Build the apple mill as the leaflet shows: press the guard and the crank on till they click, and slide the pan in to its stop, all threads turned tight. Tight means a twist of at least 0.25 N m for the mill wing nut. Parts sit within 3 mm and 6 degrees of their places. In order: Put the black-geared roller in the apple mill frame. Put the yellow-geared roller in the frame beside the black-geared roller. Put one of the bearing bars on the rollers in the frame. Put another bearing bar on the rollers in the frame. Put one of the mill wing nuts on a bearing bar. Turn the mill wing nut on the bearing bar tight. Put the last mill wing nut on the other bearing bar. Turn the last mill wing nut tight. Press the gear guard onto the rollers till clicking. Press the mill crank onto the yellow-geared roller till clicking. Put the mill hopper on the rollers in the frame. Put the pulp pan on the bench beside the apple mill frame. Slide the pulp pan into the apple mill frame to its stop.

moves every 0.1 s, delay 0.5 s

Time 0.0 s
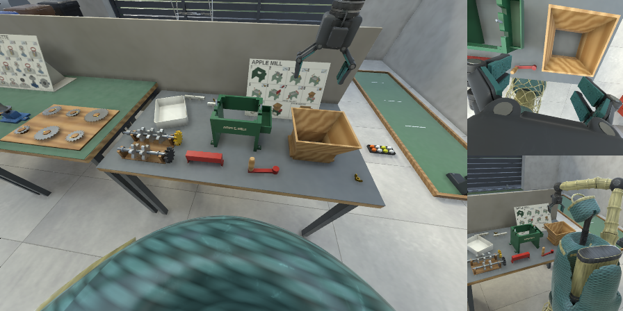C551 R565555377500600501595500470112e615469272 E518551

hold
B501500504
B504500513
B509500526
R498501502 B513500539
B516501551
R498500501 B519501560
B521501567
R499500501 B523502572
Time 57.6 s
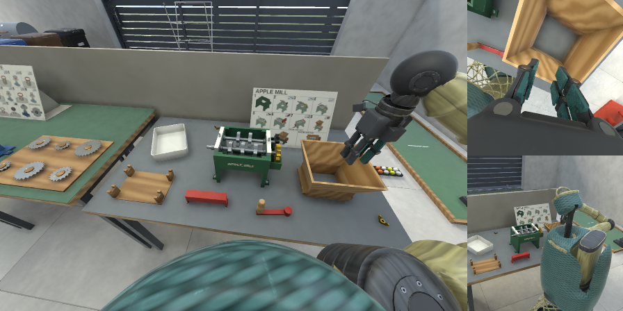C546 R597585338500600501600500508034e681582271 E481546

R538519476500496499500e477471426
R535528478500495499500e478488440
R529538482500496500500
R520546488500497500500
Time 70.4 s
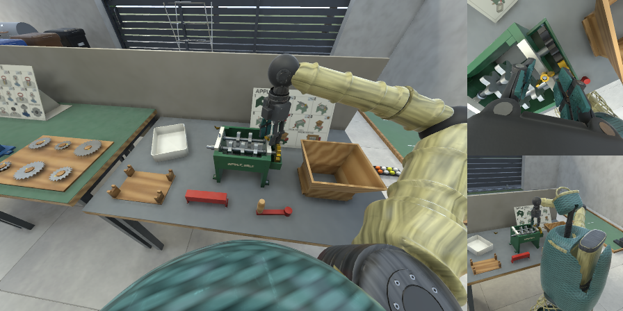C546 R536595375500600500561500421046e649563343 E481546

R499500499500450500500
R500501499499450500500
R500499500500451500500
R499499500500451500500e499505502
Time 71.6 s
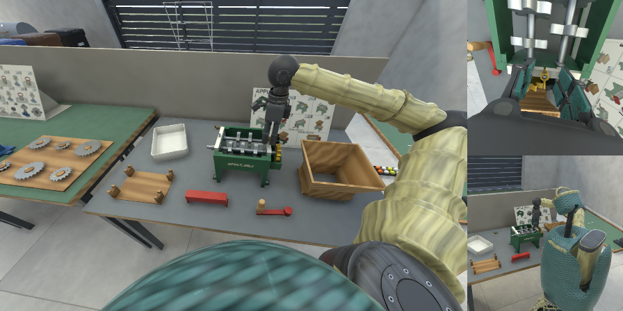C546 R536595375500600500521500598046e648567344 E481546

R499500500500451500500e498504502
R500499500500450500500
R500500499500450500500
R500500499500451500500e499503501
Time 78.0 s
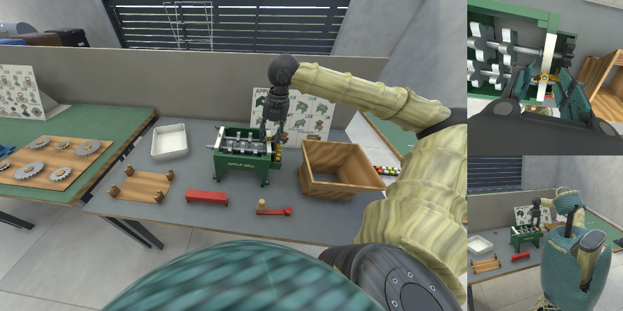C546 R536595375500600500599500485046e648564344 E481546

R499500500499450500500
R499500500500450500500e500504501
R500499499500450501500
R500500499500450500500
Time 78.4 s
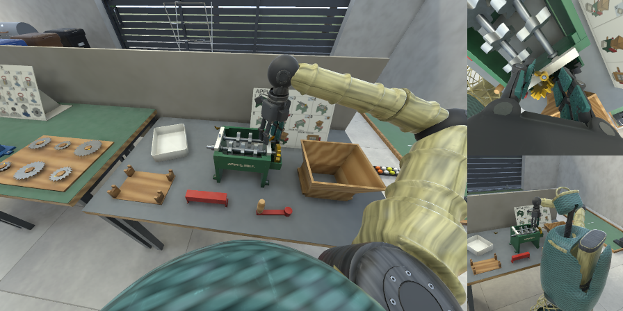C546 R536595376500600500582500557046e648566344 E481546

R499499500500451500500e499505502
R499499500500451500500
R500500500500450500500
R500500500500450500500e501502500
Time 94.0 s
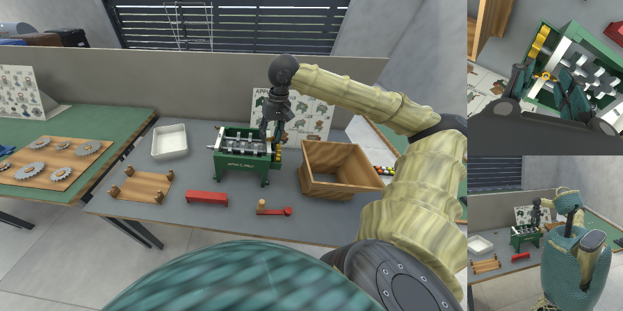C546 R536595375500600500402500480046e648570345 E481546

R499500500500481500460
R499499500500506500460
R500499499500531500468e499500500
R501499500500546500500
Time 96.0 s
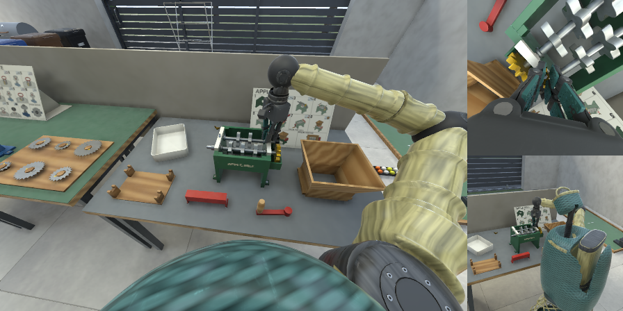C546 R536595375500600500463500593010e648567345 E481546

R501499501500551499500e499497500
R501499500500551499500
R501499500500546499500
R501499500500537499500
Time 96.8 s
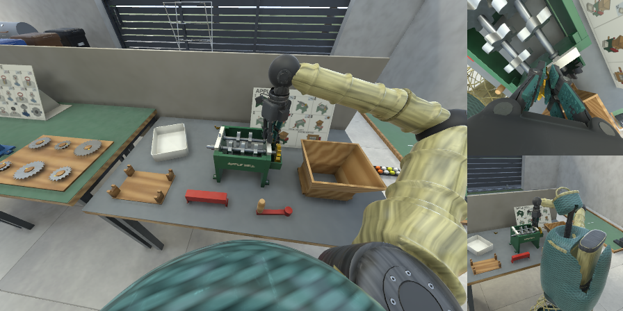C546 R536595375499600500591501540010e649565344 E481546

R501499500500523499500
hold
R501499501500505500500
hold
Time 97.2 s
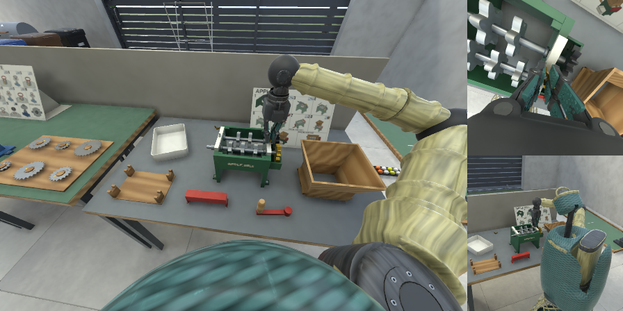C546 R536595375500600500600500496010e649565344 E481546

hold
R501499501500503500520
hold
R500499500
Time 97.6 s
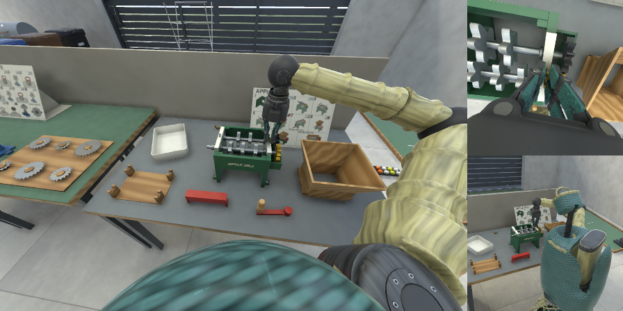C546 R536595375500600500596500473010e649564344 E481546

hold
R499494499500501500500
R500485500500502500500e499500502
R498475502499505501500
R495466505498508502500
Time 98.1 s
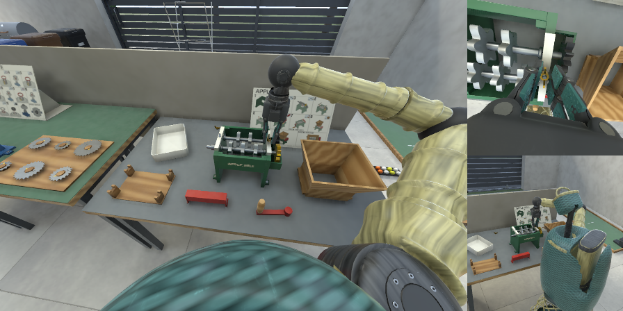C546 R536595376500600500596500471029e649564343 E481546

R490466512498511503504
R484476520497514504500
R479492528497517505500e484497516
R477506532497518505500e483503517
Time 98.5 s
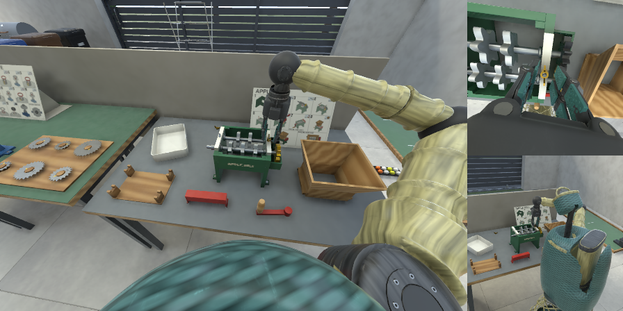C546 R536592375499600500595501469030e648564344 E481546

R475515534497518505500
R474518534497518504500
R474518534497518503500
R474518535497519502500e480506518
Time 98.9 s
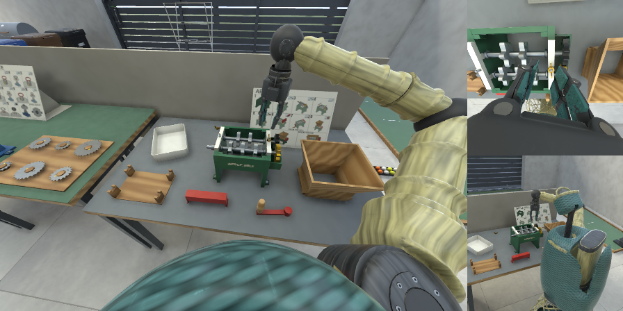C546 R532579381494600497589504454034e644559348 E481546

R474519536497519502500e477507519
R474519536497518501500e477505518
R474519535498518500500e473502519
R473519536498519500500e472504519
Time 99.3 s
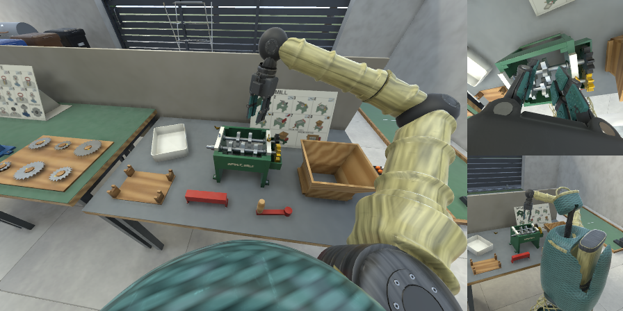C546 R521584395487599494573506432034e636559355 E481546

R473519536498519499500e470503519
R474519536498519498500e469502518
R474519536499519497500e468502517
R474519536500519497500e464502518
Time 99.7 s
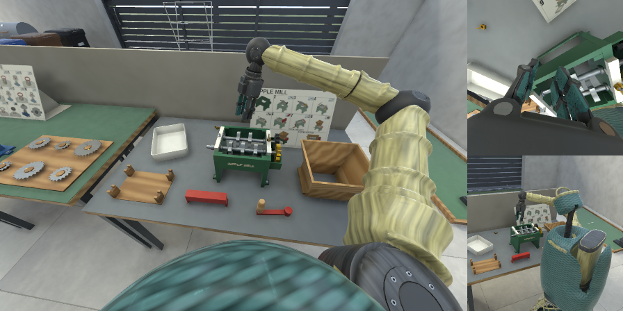C546 R510591411482598492551502414034e625561363 E481546

R474519535500518496500e464501516
R475519535500518496500e461500516
R475519535500518495500e459502515
R475519535501518494500e458502513
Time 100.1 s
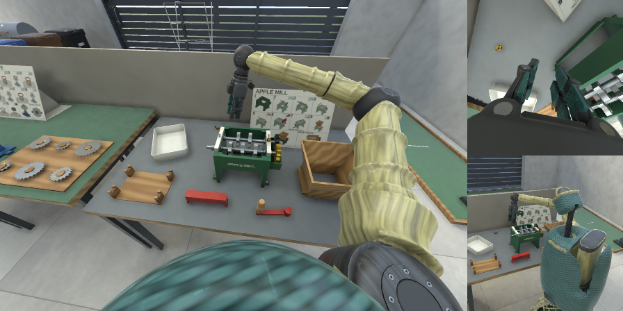C546 R499600427482598492525497403034e612562372 E481546

R477521532502518494500e458501512
R480523528502517494500e461504510
R484526522502514495500e467508508
R488529516502512496500e476509505
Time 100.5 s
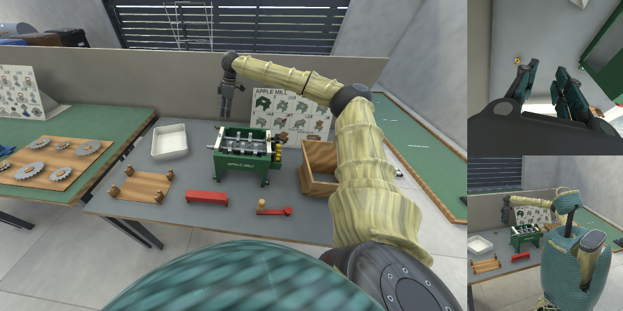C546 R488607442486599494497494400034e595563379 E481546

R493529511502509496500e485510502
R496525506502506497500e490509502
R496521501501504498500e493494500
R497516499501503499500e490469499
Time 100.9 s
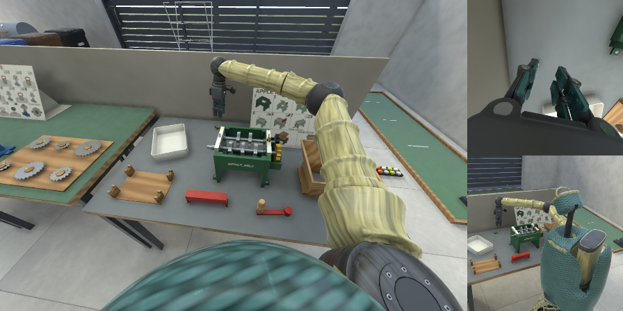C546 R478617456493600497470495405034e577564385 E481546

R501507500501502499500e492463497
Re497481498
hold
hold
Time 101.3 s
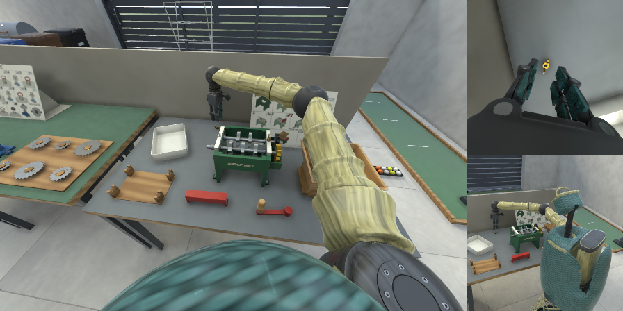C546 R474628462499600499456498410034e568568386 E481546

R500500500
hold
hold
R498507499
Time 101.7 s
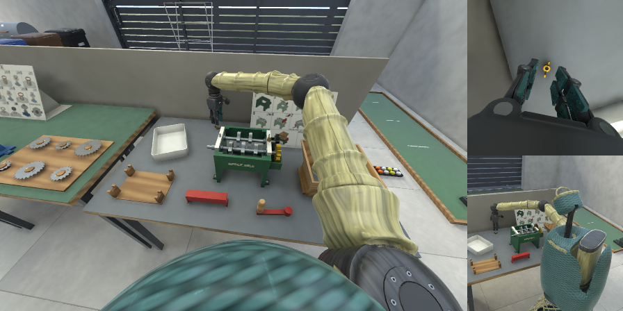C546 R474632462500600500454500411034e565557386 E481546

R497514497
R497519497
R498519498
R499517499
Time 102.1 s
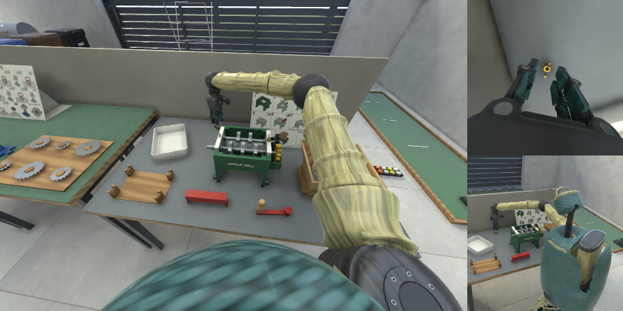C546 R474633462500600500454500411034e565557386 E481546

R500514499
R500508499
hold
R500499500
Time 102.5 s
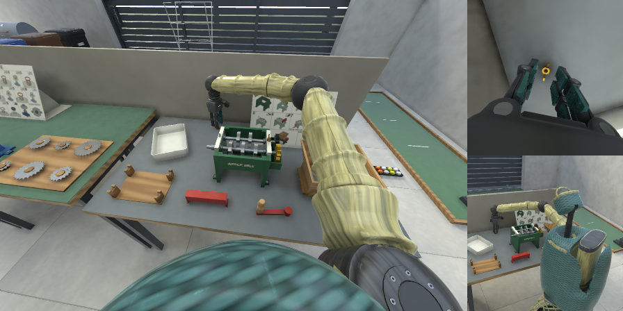C546 R473638461500600500454500411034e564559386 E481546

R500499500500499500466
hold
hold
hold
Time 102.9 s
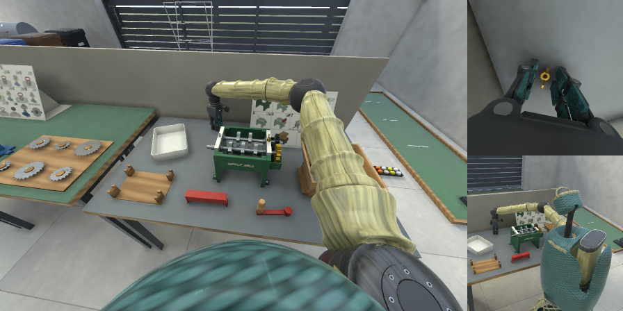C546 R473644461500600500454500411034e564561386 E481546

R500498500
R500492500e503499499
R500483500e504494498
R499475499e503490498
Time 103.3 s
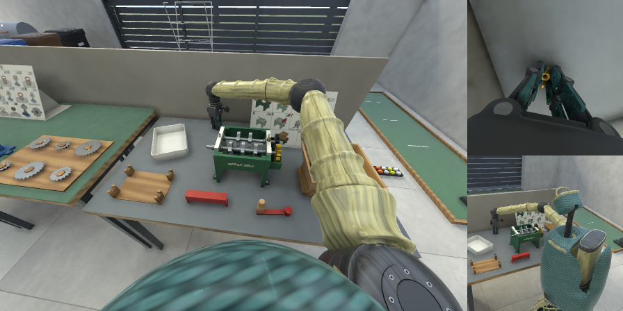C546 R473644461500600500454500411011e564561386 E481546

R499470499e502487498
R499474500e502488497
R500481500
R500490500
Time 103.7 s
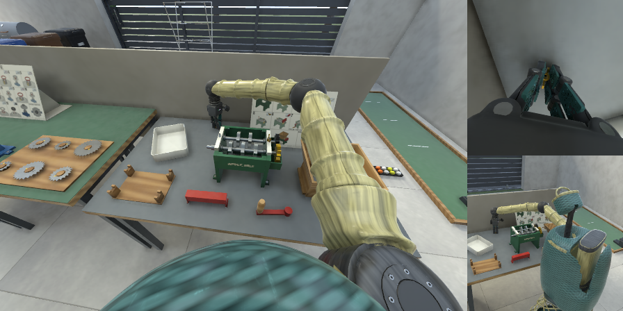C546 R473642461500600500454500411011e564561386 E481546

hold
hold
hold
R500491498503499501500
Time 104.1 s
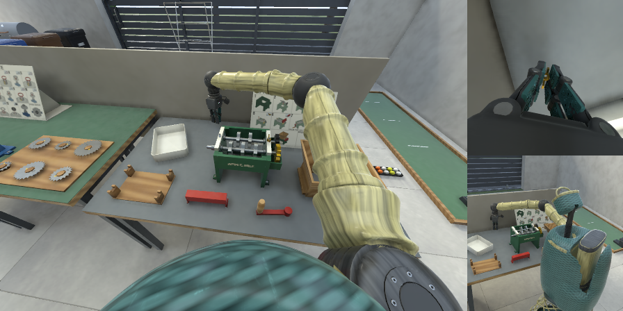C546 R473631461500600500454500411011e565556386 E481546

R500482496506497502500
R501474490509494502500e520475492
R502474483510492502500e522459487
R503477478510491502500e518445482
R504482476510491502500e511438478
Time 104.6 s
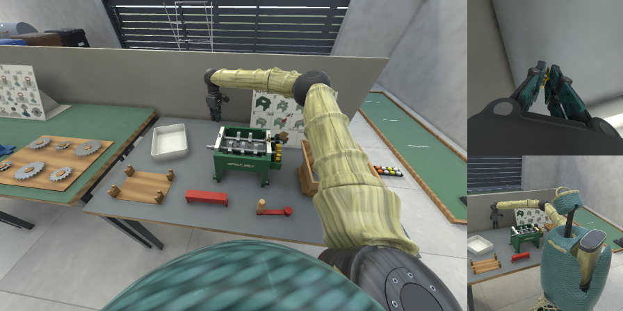C546 R473629461500600499454500411011e565555385 E481546

R504484474510491502500e507437474
R505481470510490501500e505437470
R506478465509489500500e503439466
R507476460509487499500e508447466
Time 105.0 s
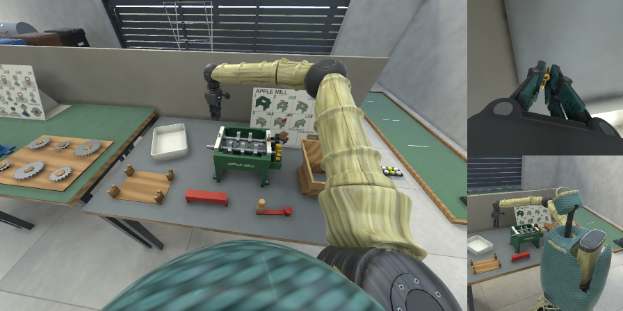C546 R473620457497599512462510408011e573543382 E481546

R507474456508486497500
R508473454506485496500
R507473453503485495500e523478475
R507473453500485494500e523485478
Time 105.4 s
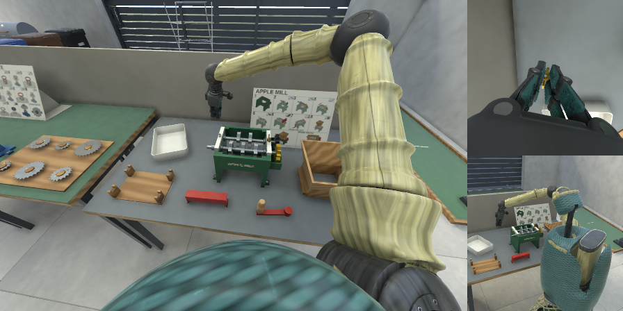C546 R475613445491596527475524406011e577516370 E481546

R507473454497485493500e522489481
R506474455494486492500e519493485
R506474455491486491500e517496488
R506476458489486492500e514499492
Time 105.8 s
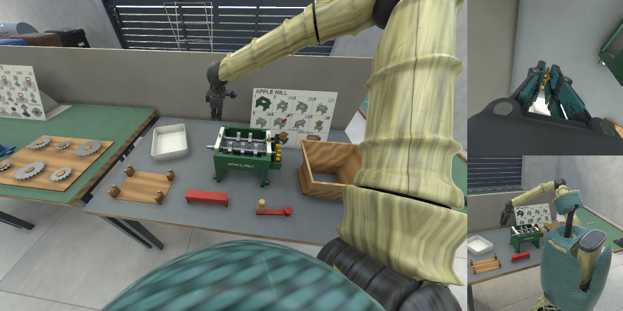C546 R479602427487592538496537407011e583497356 E481546

R505478462488487492500e510501496
R505482467488489493500
R503487472488490494500
R502494479489492495500
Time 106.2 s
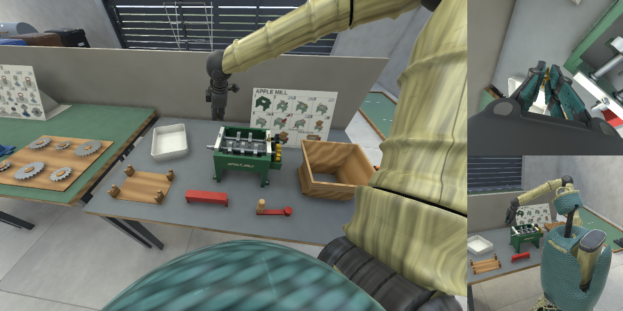C546 R482590406488594533520535408011e593490347 E481546

R502504486490493495500
R501513493493495496500e495510512
R499517498495497498500e496511513
R499517500e496509510
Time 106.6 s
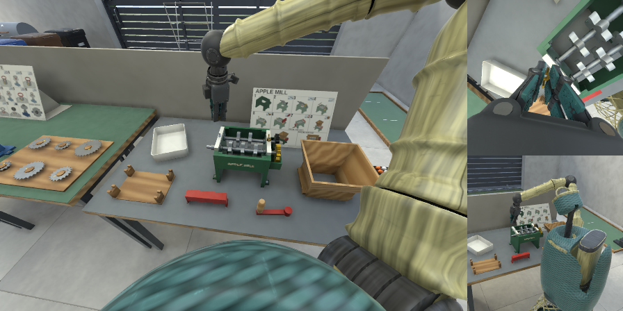C546 R485581389494598516540518410011e598490344 E481546

R500515500e497505506
R500513499500500500500e498504505
R499510499
R499506500
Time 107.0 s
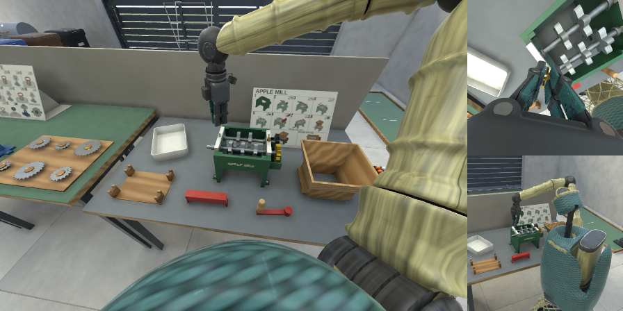C546 R486582382500600503550503414011e597492346 E481546

hold
hold
R498503498
R497507497499500501500
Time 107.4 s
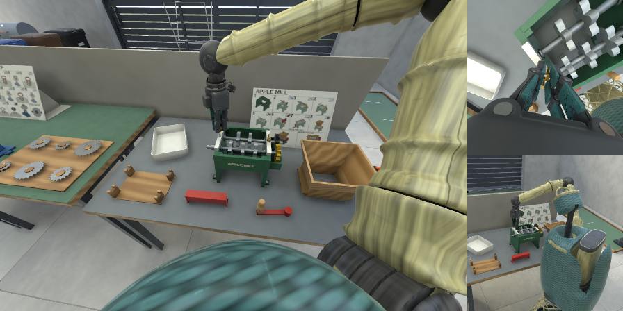C546 R486589382500600501551500414011e596495349 E481546

R497507498
R499505499
R500506499
R499508500
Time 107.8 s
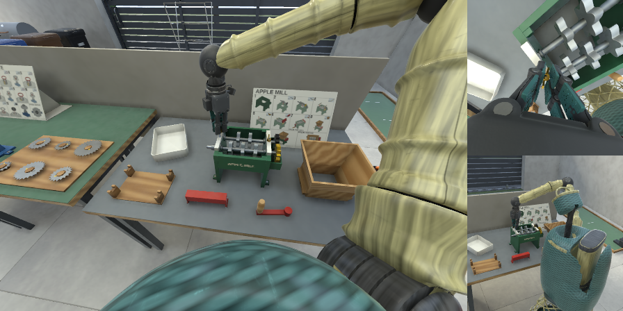C546 R486591382500600501551500414011e595495350 E481546

R499507500
R499505500
hold
hold
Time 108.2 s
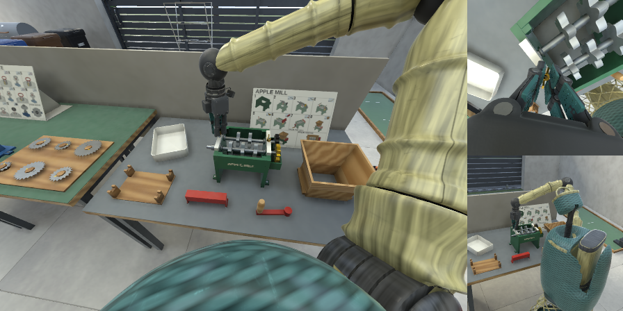C546 R485593382499600500551500414011e594495351 E481546

R499500500e501503501
R499495500e502502500
R499491500e501499498
R499487500e500496497
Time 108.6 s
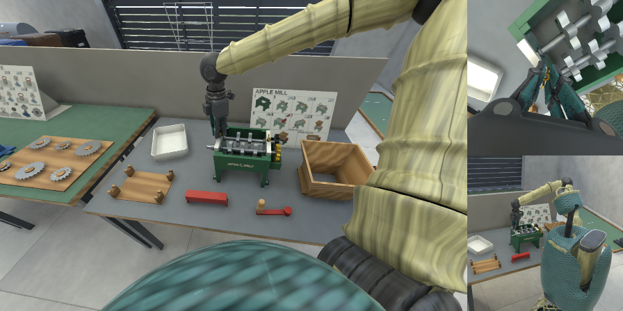C545 R485595382500600500551500414011e594496351 E481546

R498486500e500496497
Re500496497
R499498500
R500501501500500499500
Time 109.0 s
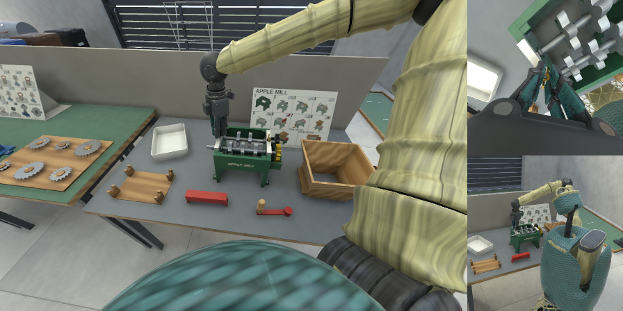C546 R486594381500600499551500414011e595496351 E481546

hold
hold
hold
hold
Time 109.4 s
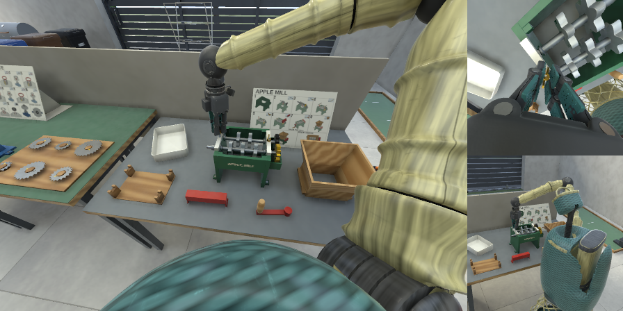C546 R485591381499600500551500414011e595495350 E481546

R500501499
R500502499500501501500
R500503499
R501503500
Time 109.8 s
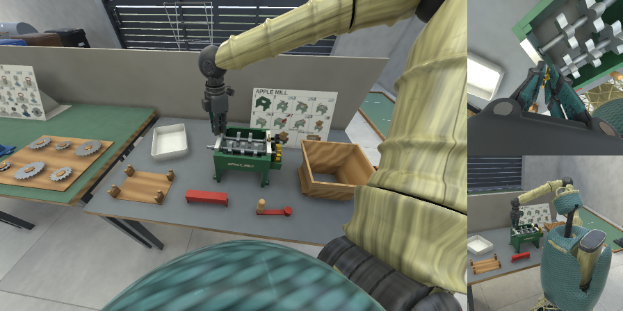C546 R485591381500600500551500414011e595495350 E481546

R500504500
R500505499
R500506499
R500505500e500504503
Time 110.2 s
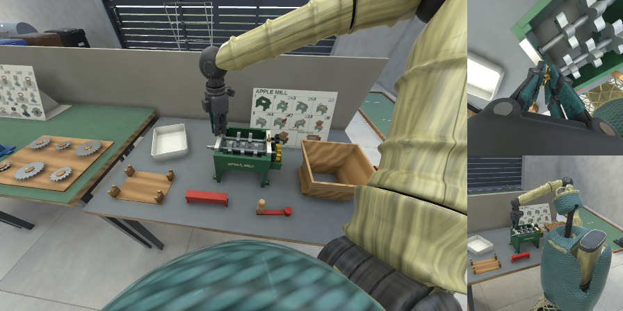C546 R485592381499600500551500414011e595495350 E481546

R499503500
hold
hold
R500502499500508500500
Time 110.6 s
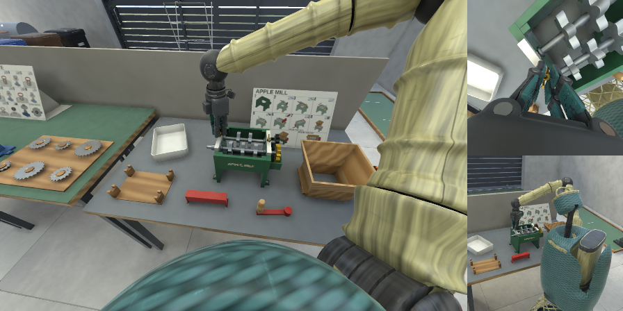C546 R486594381499600500551500414011e595495351 E481546

R500502499500517500500
R500501499500526499500e493490494
R500501499500533499500
R499502499500535500500e482475484
R499501499500534500500e471463475
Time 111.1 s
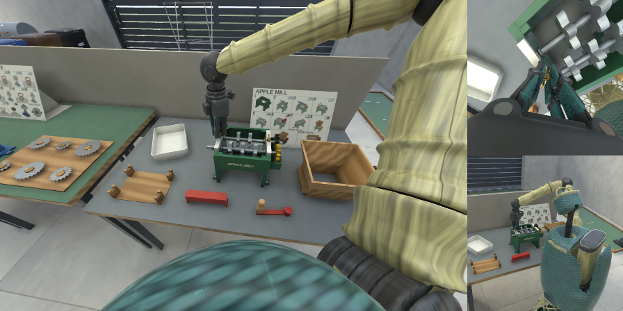C546 R485594381499600500551500414011e595496351 E481546

R500501499500522500500e476472480
hold
hold
R500501499500500500535e495496497
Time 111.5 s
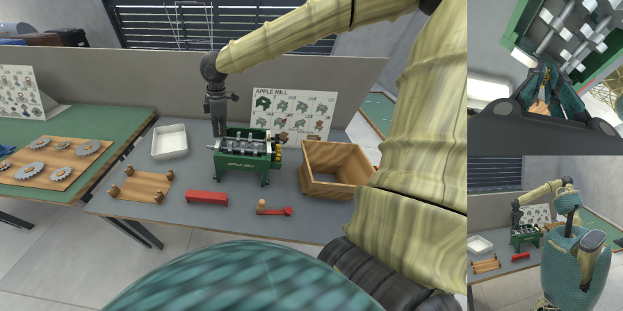C546 R486594381500600500517500401011e592491348 E481546

R500501499500496499500e491493494
R499500500500481500500e498499499
R499499500500465501500
R501500500500455500500e519522517
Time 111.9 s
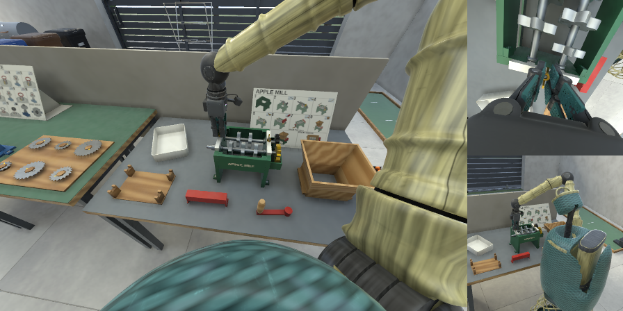C546 R486595381499600500485500401011e584481341 E481546

R500501500500449500500
R499500501500447500500e520528519
R499500500500447500500
R500500500500447501500e516526517
